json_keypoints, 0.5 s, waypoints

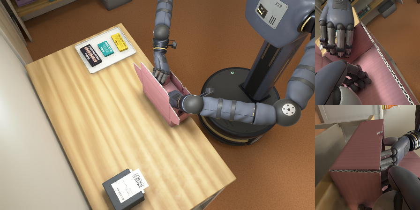R 604 -96 821, 71 14 -69, -6 99 13, 15, tips 16 34 123, 21 65 126, 4 64 125, -13 61 122, -28 61 110. L 576 49 798, 1 -1 -100, -7 100 -2, 45, tips 15 -19 124, 21 -79 126, 4 -80 125, -12 -80 121, -28 -82 109. Base. Camera 937 506 1891, -24 -41 -88, -86 52 -1
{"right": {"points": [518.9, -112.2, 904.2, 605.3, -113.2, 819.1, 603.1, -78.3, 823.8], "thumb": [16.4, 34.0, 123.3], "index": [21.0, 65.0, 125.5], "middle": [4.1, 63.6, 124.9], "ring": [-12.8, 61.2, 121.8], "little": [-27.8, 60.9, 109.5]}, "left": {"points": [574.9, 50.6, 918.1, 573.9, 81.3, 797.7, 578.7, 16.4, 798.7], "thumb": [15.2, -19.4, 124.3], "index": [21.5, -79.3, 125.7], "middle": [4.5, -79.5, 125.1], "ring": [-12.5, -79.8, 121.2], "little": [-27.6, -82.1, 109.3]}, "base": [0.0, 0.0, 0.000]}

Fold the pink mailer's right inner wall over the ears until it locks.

{"right": {"points": [520.4, -112.7, 910.2, 605.8, -103.9, 825.8, 604.6, -84.2, 829.0], "thumb": [16.9, 62.1, 111.0], "index": [20.6, 47.4, 120.1], "middle": [4.1, 56.6, 122.9], "ring": [-11.8, 57.4, 120.8], "little": [-27.6, 59.9, 109.5]}, "left": {"points": [574.6, 54.3, 899.6, 572.6, 85.5, 778.8, 577.7, 16.9, 780.6], "thumb": [15.5, -14.2, 125.1], "index": [20.9, -79.7, 124.9], "ring": [-12.4, -79.2, 121.1], "little": [-27.5, -82.4, 109.4]}, "base": [-0.1, 0.0, 0.001]}
